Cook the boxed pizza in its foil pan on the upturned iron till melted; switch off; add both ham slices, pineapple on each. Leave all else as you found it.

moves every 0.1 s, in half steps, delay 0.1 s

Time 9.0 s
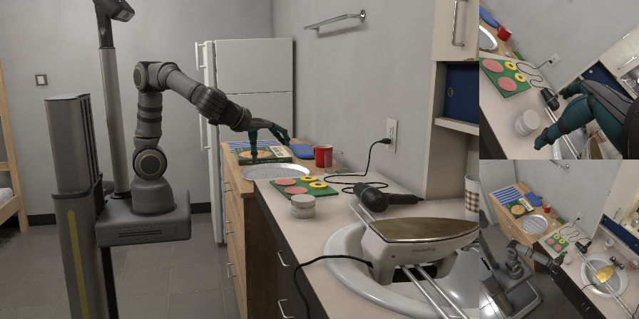C514 R518559515531594515585466540081t513490603i518589604m503590605e435510553

B498566500
B499569499
B499573499
B498575499
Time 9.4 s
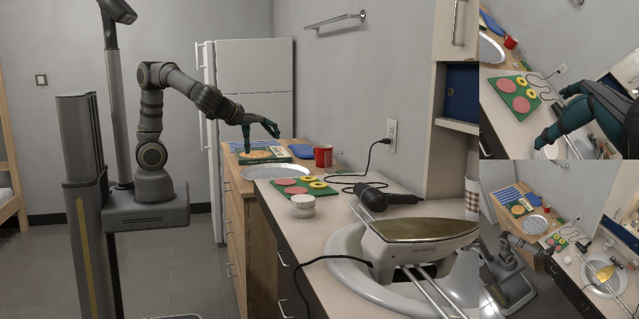C514 R514559542531594514585466540081t513490603i518589604m503590605e431510579

B498577500
B498578500
B498579500
B498579499
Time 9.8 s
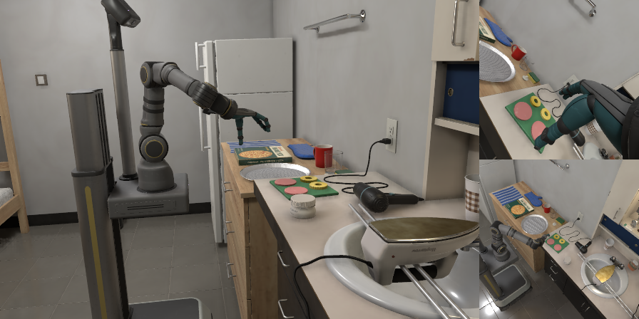C514 R509559573531594514585466540081t513490603i518589604m503590605e427510610

B498578499
B498578499
B498577500
B498575500
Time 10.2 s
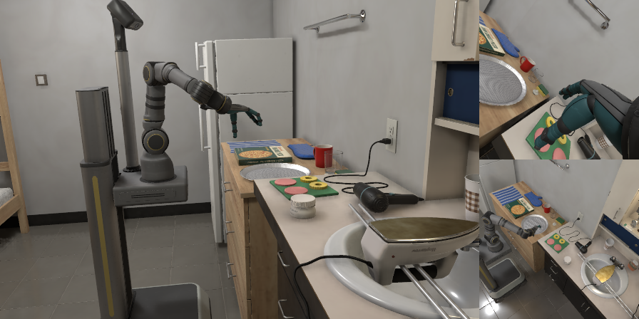C514 R504559604531594514585466540081t513490603i518589604m503590605e422510641

B499572499
B499569499
B499566500
B498562500
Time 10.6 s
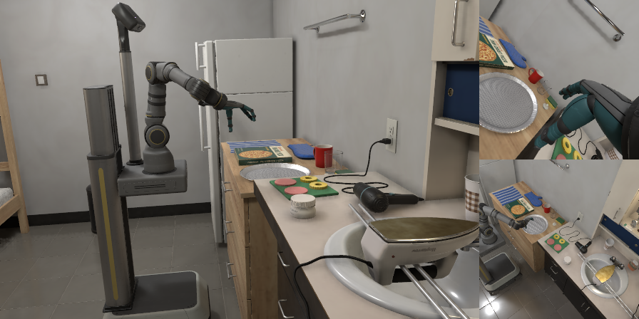C514 R500559633531594514585466539081t513490603i518589604m503590605e418510670

B498557500
B499553499
B499548499
B499543500
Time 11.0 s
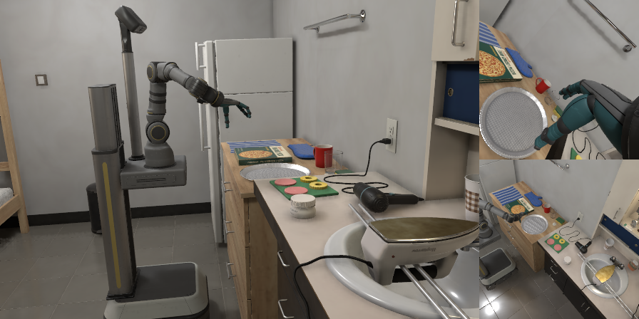C514 R497559656531594514585466539081t513490603i518589604m503590605e415510694

B499536500
B499531500
B499524500
B500518500
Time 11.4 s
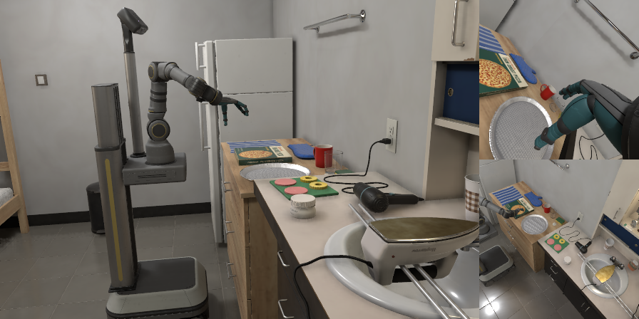C514 R495559670531594514585466539081t513490603i518589604m503590605e412510709

B500512500
hold
hold
hold
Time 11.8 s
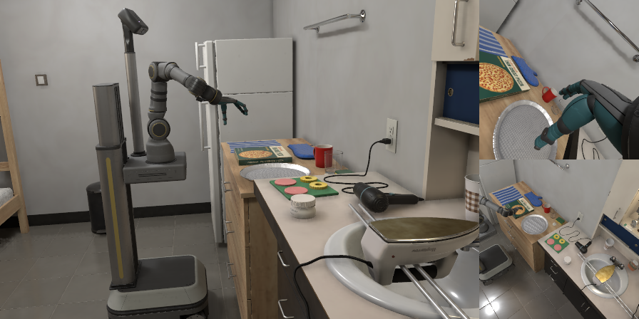C514 R494559674531594514585466539081t513490603i518589604m503590605e412510715

hold
hold
R512516499500502500500
R523534499500504500500
R542562497501506498500
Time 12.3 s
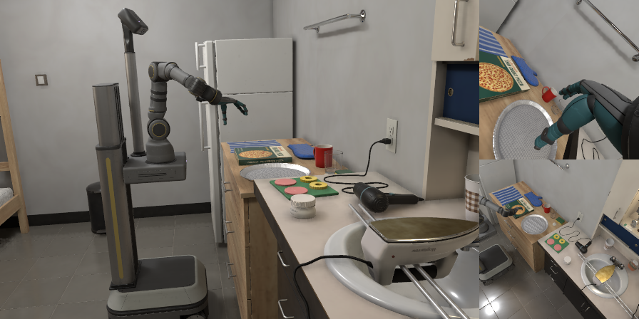C514 R494559674531594514585466539081t513490603i518589604m503590605e412510715

R556582496501508498500
R566600494501510498500
R572610493501510498500
R574616492501512498500
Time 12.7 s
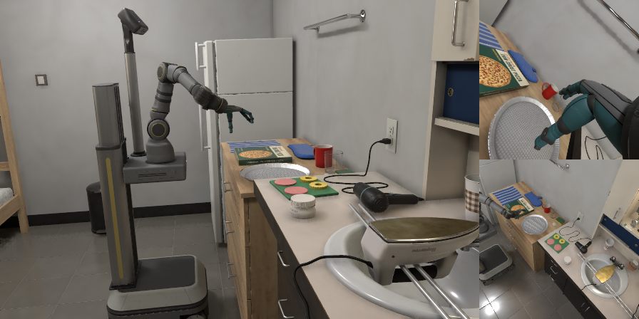C514 R502570674532594514586465536081t513490603i518589604m503590605e423512717

R574618492501512498500
R574616492499512497500
R572612493499512497500e588562492
R564600495499510497500
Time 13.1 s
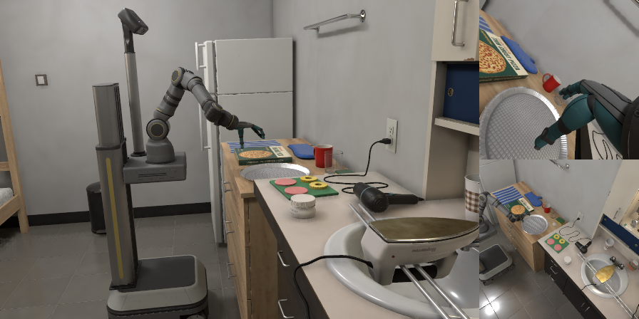C514 R513587673534593512588464531081t513490603i518589604m503590605e438519716

R552582496501508498500
R535554498
hold
hold
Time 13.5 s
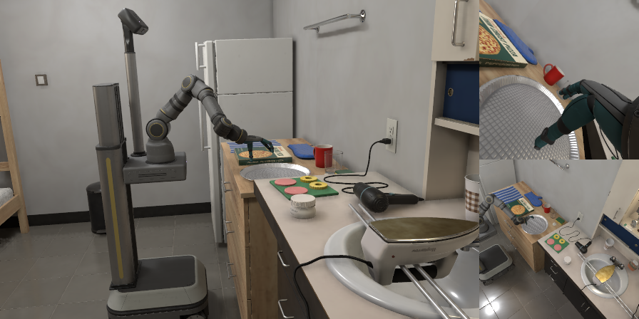C514 R522601672535593511589463527081t513490603i518589604m503590605e449527715

hold
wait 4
R498498499
hold
hold
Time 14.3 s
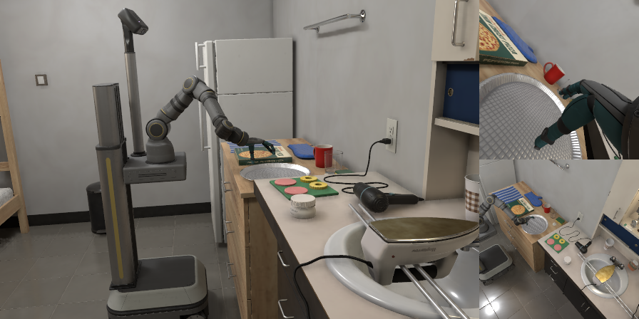C514 R523602672535593511589463526081t513490603i518589604m503590605e449528714

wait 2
Rm500499500
Ri498500500m500487500
Ri497500500m500460488
Ri496500500m501453471
Ri497500500m502463460
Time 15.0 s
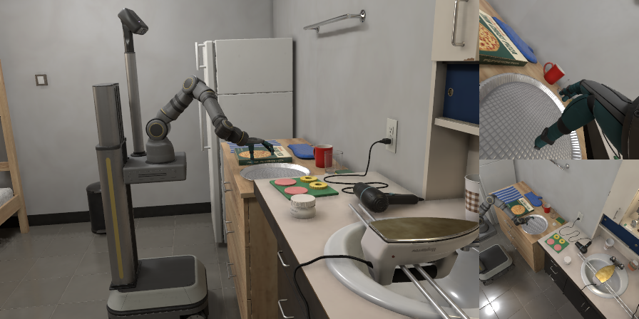C514 R522602672536593511589463526079t513490603i516589604m503574604e449528714

Ri498500500m502483468
hold
hold
hold
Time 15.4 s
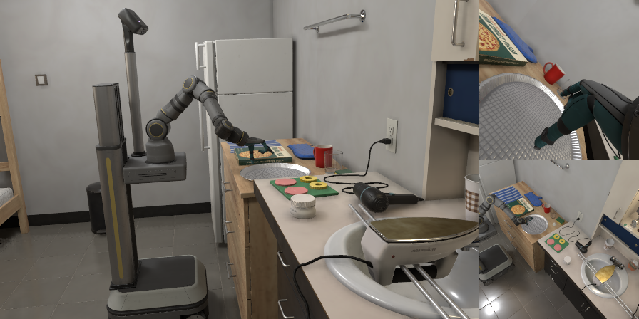C514 R522602672536593511589463526061t513489603i513589604m505537564e449528714

R492518498m500500499
R483538498
R473560495
R466568496
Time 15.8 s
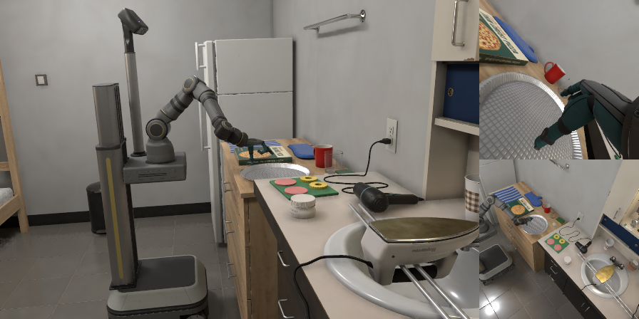C514 R521604671536593511589463526061t513489603i513589604m505537563e450529714

R452558493
R437542491
R422524490
R413512490
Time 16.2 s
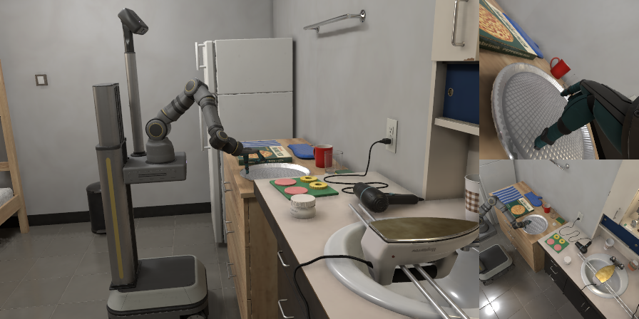C514 R515613671536593511589463526061t513489603i513589604m505537562e452531712

R405504491500500500500e481482492
R405500491
R410500491
R421496492
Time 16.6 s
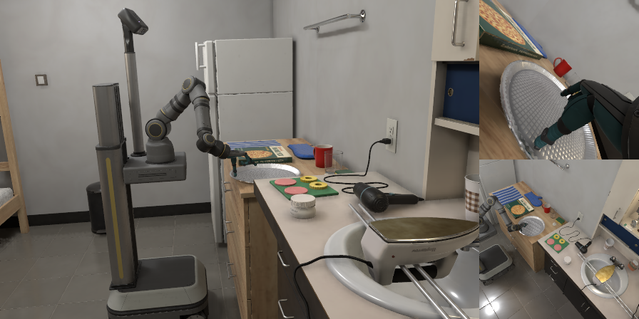C514 R502614669536593511589462526061t513489603i513589604m505537562e449528710

R451476494
R482452500
R518422512
R545406526500500500500
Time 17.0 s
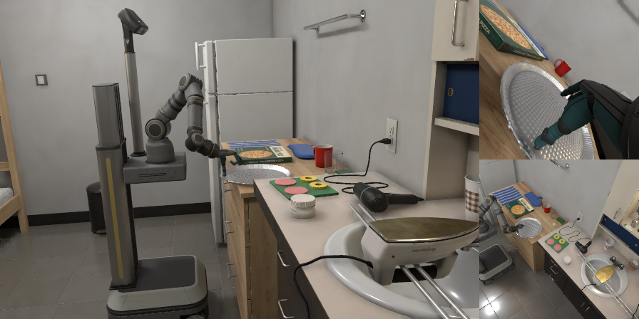C514 R492612668536593511589462526061t513490603i513589604m505537562e445525710

R569418553
R589442576501502498500e459470551
R601466595e477484551
R608480605
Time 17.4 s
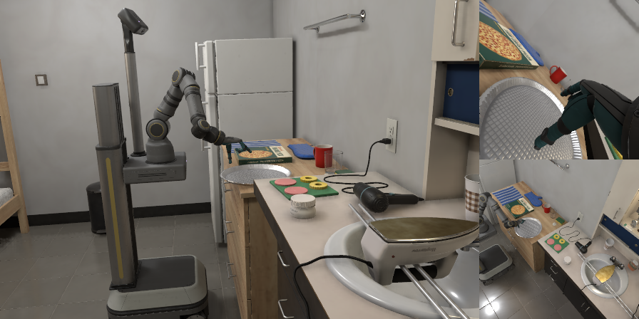C514 R500600674536593511589463526061t513490603i513589604m505537562e437518716

R610486608502502496500
R609490610
R609492610
R609492610499502497500
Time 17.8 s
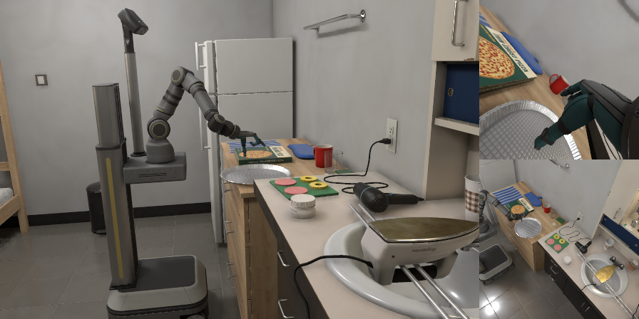C514 R517597690537592511589462525061t513490603i513589604m505537562e436518723

R609490610500502496500
R609492610
R610490608
R610492608502502496500
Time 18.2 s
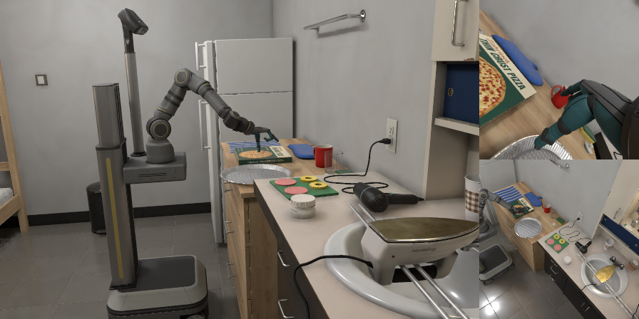C514 R533596706538592510588460525061t513490603i513589604m505537562e439520729

R610492608
R609492610
R609492610
R607490606500502496500
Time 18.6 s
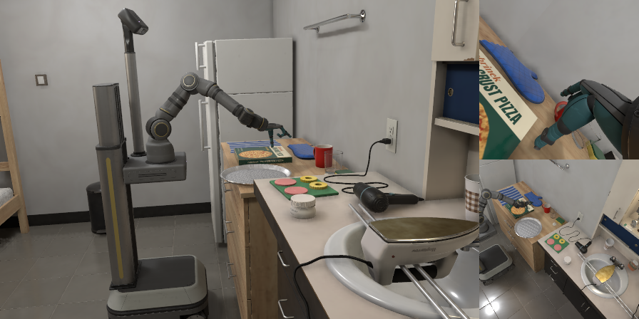C514 R550595723539591511588460524061t513490603i513589604m505537562e445526734

R597492595
R582492580
R555494554
hold
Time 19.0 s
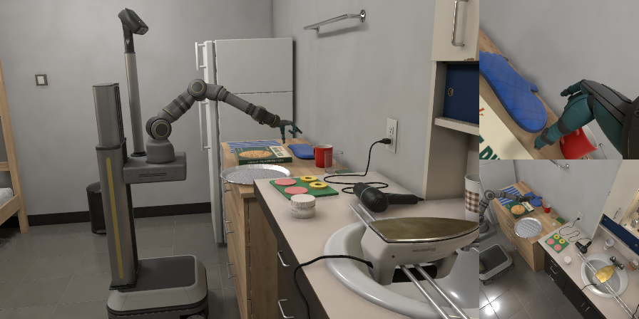C514 R565593738540591510588459523061t513490603i513589604m505537562e452534739

hold
hold
hold
R501500498
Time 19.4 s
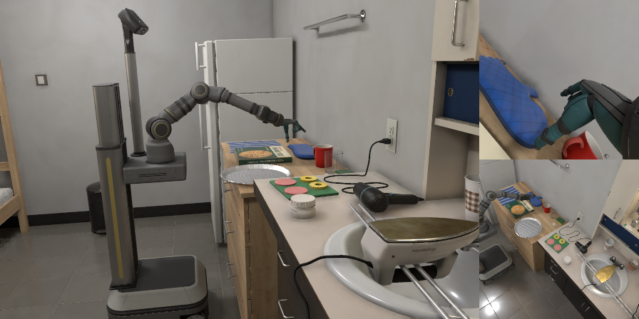C514 R569593742541591510588458523061t513490603i513589604m505537562e454537739

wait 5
R499500497
hold
hold
hold
R503512515
R507526533
R510544553e511532526
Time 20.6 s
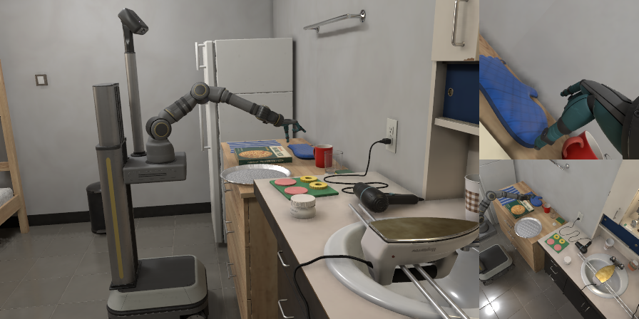C514 R569593742541591510588458523061t513490603i513589604m505537562e454537739

R514554564
R511558556
R507560542
R497556523
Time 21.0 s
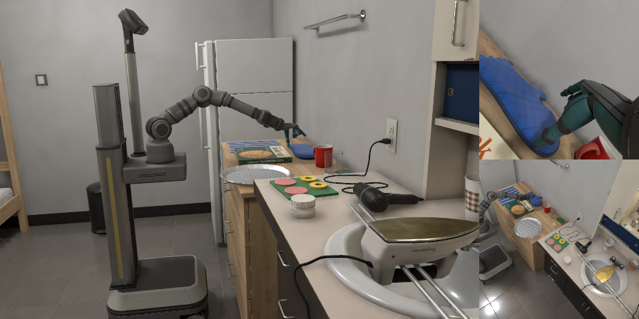C514 R571601750541591510588458523061t513490603i513589604m505537562e456542743

R485550508
R465538493
R446524483
R429524476
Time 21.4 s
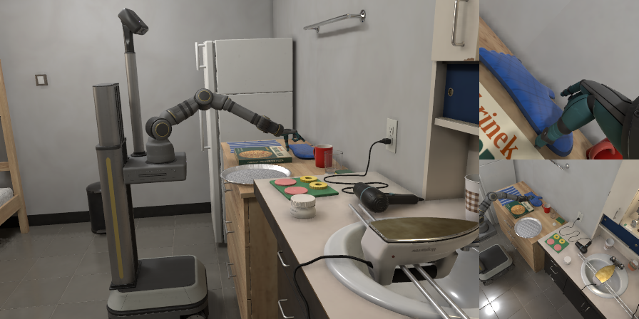C514 R569607753541591510588458523057t513493604i513589604m505537562e456545746

R417520469t501487497
R409518467t501480495
R402518466t501474493
R401516468t500470492
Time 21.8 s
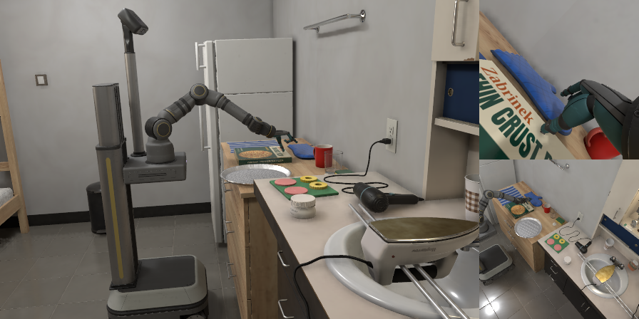C514 R558608750541591511588458523042t513508607i513589604m505537562e450538749

R401518468t500467490
R408518469t499466488
R417516472t499466487
R445502480t499465485
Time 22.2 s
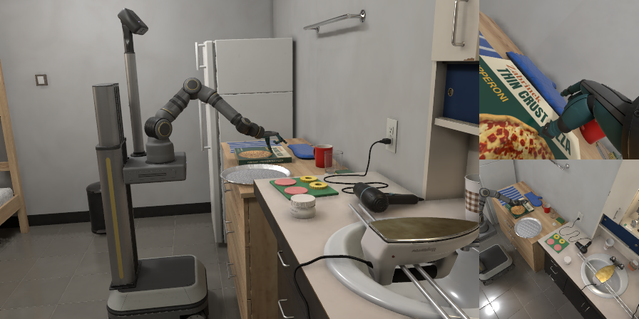C514 R544608745541590511587457523048t514502606i513589604m505537562e442531751

R473482488t498485495i499497501
R489456494t499505497i500492501
R495422497t499519500i499488496
R487396495t500518500i500488491
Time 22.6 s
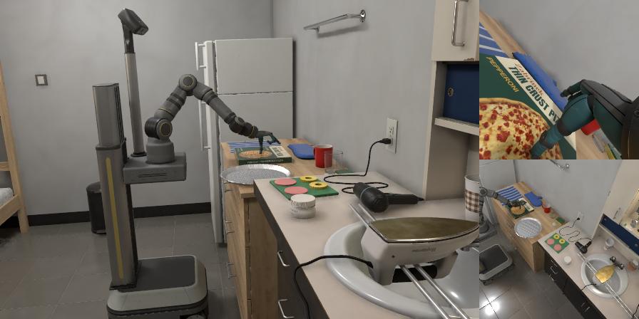C514 R538606743540591510588458523066t513483600i513586605m505537562e438527750

R479384493t500512497i500489487
R475378491t501507494i501491490
R474380489i501492495
R476396490i500497498
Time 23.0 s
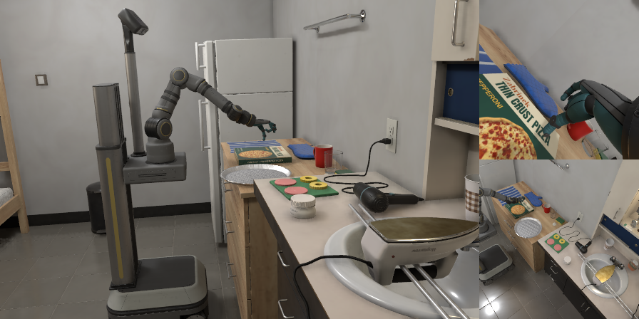C514 R535590743541591510588458523033t511507604i513569593m505537562e428518741

R481416490t499499489i500497499
R489444492t500506493
Rt500501501i501496500
Rt500509500i501490497m500500498
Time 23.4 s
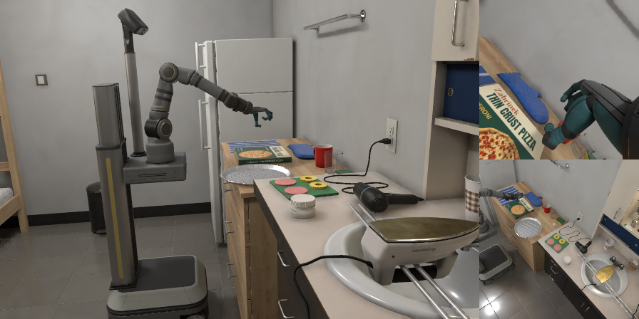C514 R532576741541591510588458523030t513508593i513565591m505537562e419512731

Rt500502498i500500501m499500500
Rt500500496m500500501
Ri499506502m500500501
R500500500t500502499i500501500
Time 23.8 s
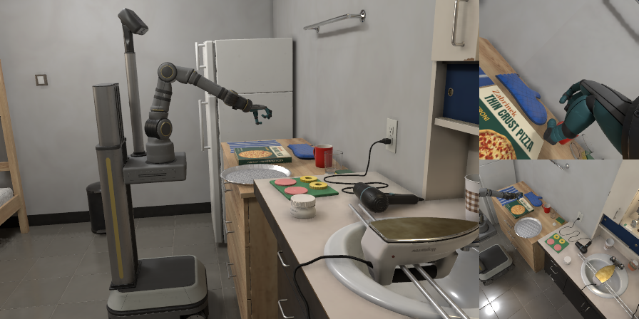C514 R532574741541591510588458523023t513513592i514561591m505537562e419511729

Ri500501499 B494500501
B483499504
Rt500501500i500501500 B470497507
B458496510
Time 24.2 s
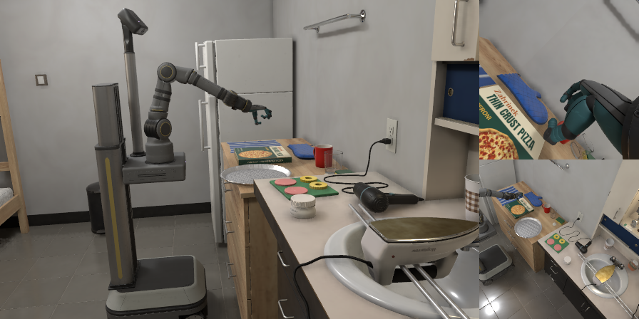C514 R530575742541591510588458523023t513515591i514564591m505537562e416511729

B448496513
B440495515
B435494516
B432494516
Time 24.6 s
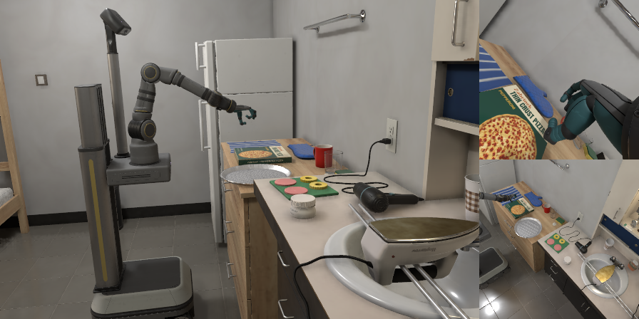C514 R509574742540591512587458526023t513515591i514564591m505537562e396511726

B431494517
B432494516
B436494515
B443495514
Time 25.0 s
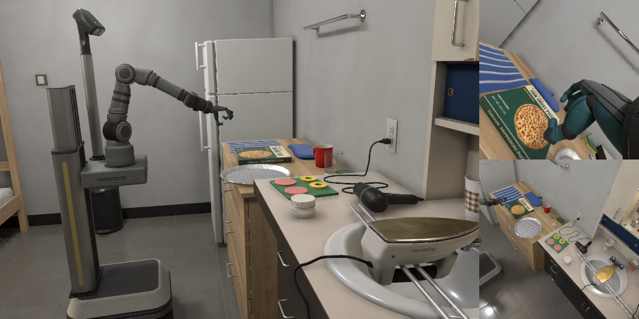C514 R480574742540591514585458530023t513515591i514564591m505537562e369511720

B452496512
B463497509
B474498506
B487499504
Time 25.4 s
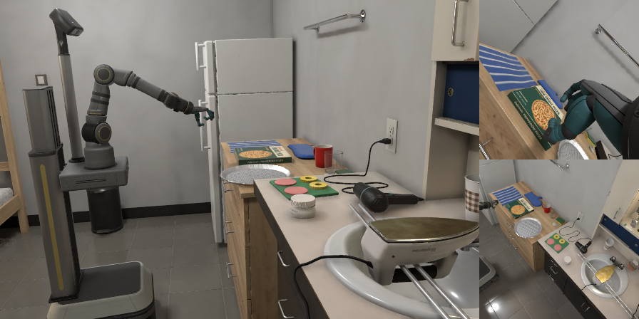C514 R459574741540591515584458533023t513515591i514564591m505537562e349511716

hold
hold
hold
hold
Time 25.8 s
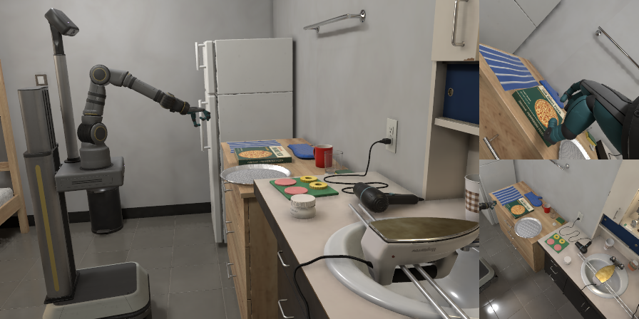C514 R456574741539591515584458534023t513515591i514564591m505537562e345511715

hold
hold
B501500500
B508501498
B519501495
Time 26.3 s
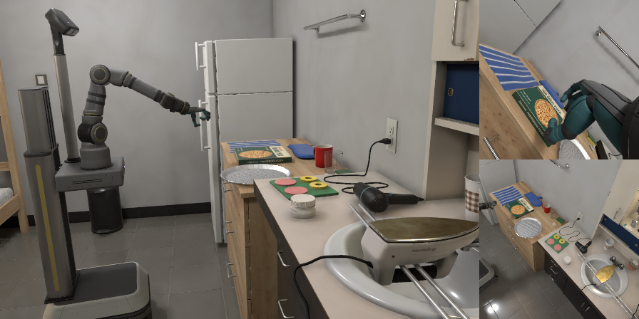C514 R456574741539591515584458534023t513515591i514564591m505537562e346511715

B533502491
B544502488
B554503485
B561504483
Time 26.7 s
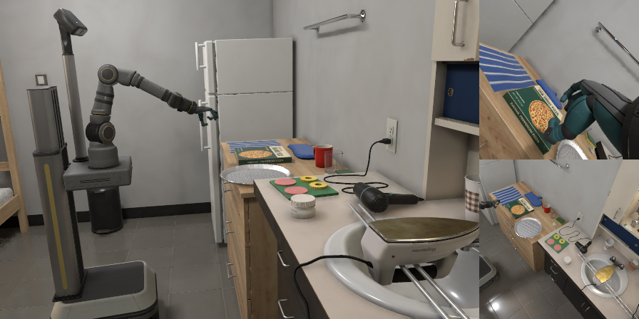C514 R468574741540591515585458532023t513515591i514564591m505537562e357511718

B567504482
B569504481
B570503481
B567504481
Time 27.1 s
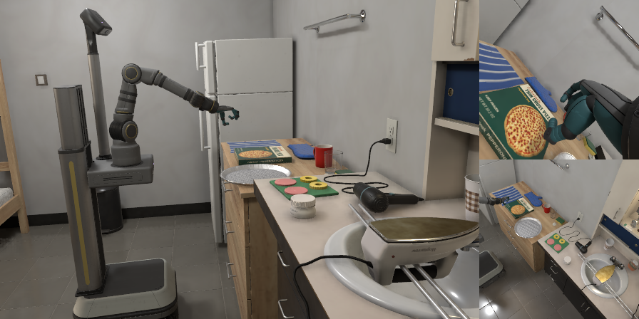C514 R495574741540591513586458528023t513515591i514564591m505537562e383511723

B563503483
B556503485
B547503488
B535503490
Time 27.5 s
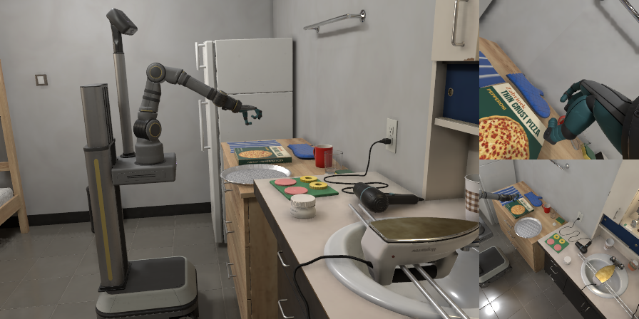C514 R522574740541591511588458523023t513515591i514564591m505537562e409511727

B523502493
B511500497
hold
hold
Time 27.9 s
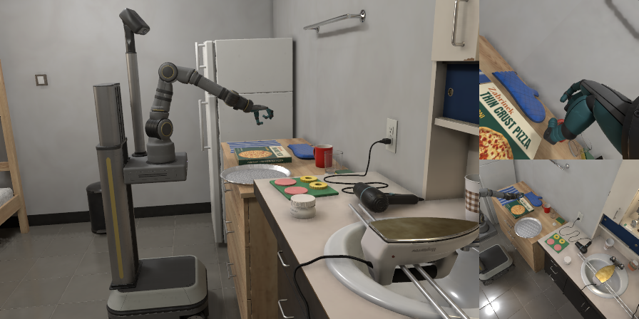C514 R533575739541591510588458522023t513515591i514564591m505537562e419511728

hold
hold
hold
hold
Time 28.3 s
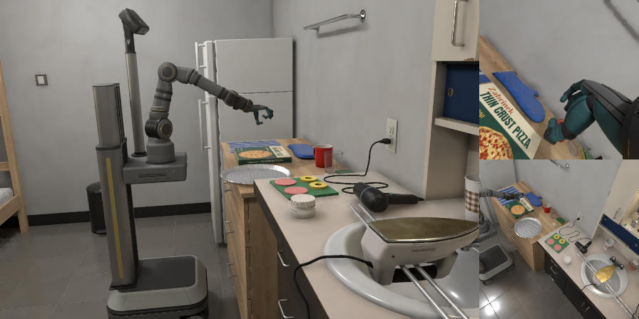C514 R532574738541591510588458522023t513515591i514564591m505537562e419511728

R518508500t499495500i499505500
R538518502t499489505i499511506
R567534502t500486510i499515512
R590546505t500485513i500515513
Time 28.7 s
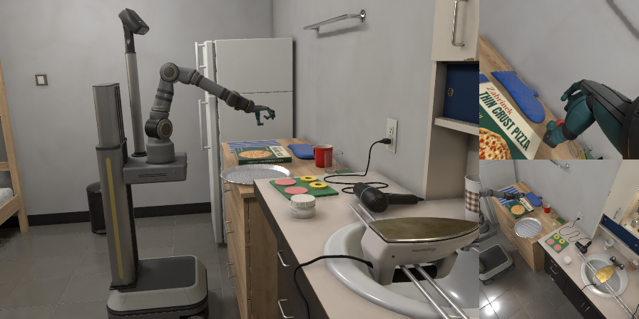C514 R535576739541591510588458522033t512508594i512572595m505537562e421512730

R608556505t502484508i501512507
R617562506t500489502
R620564505t500494499i501504499
R617564506
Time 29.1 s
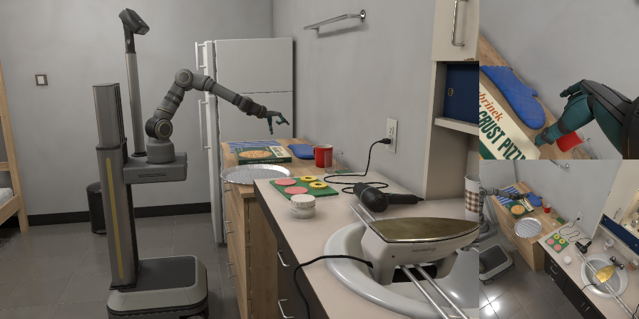C514 R551584740541591509588458522058t514491604i513587605m505537562e436521740

R604556505i500502499
R586544505
R555528502
R531514501501498498500
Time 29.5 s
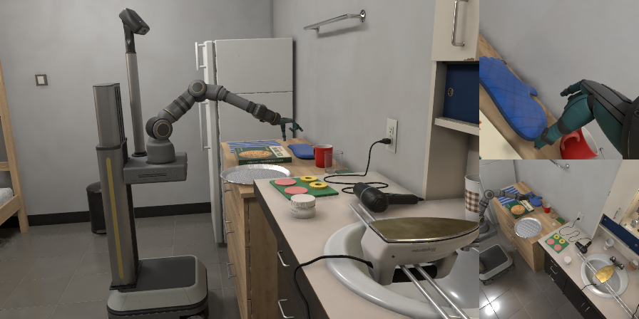C514 R566592740540591510588458522060t513490603i513589604m505537562e451534742

hold
hold
hold
hold
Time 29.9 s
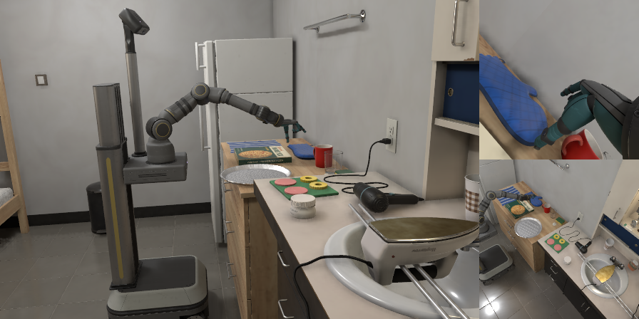C514 R569593741541591510588458522061t513490603i513589604m505537562e454538742

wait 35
R504512518
R508526536
R513542557
R516550567
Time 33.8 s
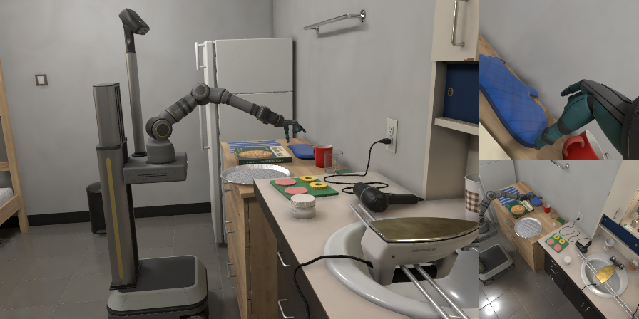C514 R569594742541591510588458522061t513490603i513589604m505537562e454539742

R516558563
R513564552
R507566533
R501564516
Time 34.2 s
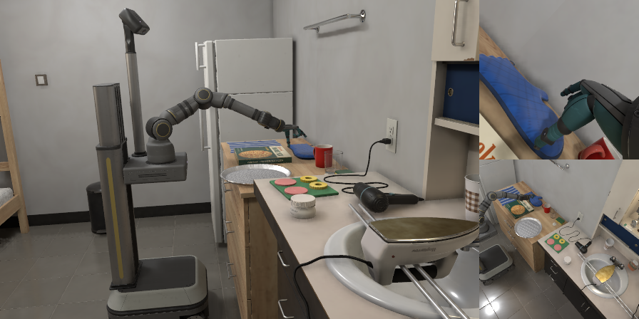C514 R572603752541591510588458522061t513490603i513589604m505537562e457545745

R484546501
R465526488
R446510483
R433502478
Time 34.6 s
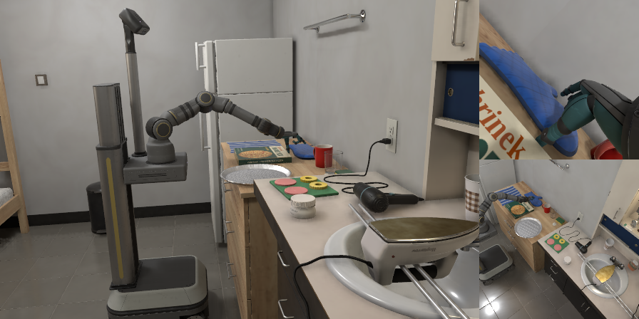C514 R570611754541591510588458522060t513490604i513589604m505537562e457548748

R424500473t500498499
R417500469
R412500469t500497499
R409500470t500496499
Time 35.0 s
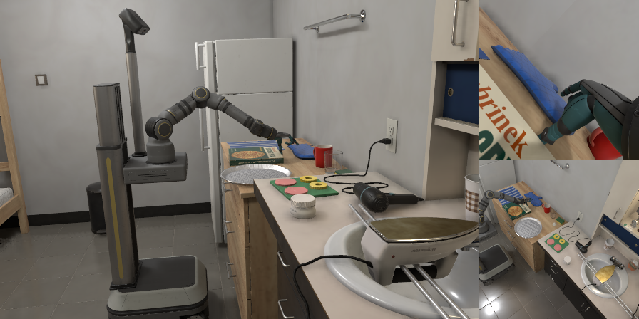C514 R560611750541591510588458522058t513492604i513589604m505537562e451542752

R409500470t500496499
R409500470t500496499
R416498471
R427496475
